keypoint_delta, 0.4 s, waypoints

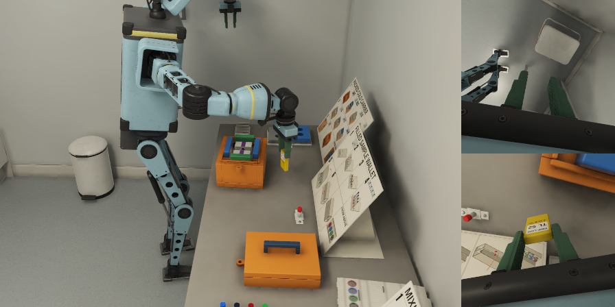R 181 872 1459, 2 100 0, -32 1 95, 41. L -14 680 2455, 1 100 0, 99 -1 13, 32. Base. Camera 1036, -1 51 86, 100 2 0

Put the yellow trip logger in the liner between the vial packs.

R432422548522501519478501481 L500500500 B500500500
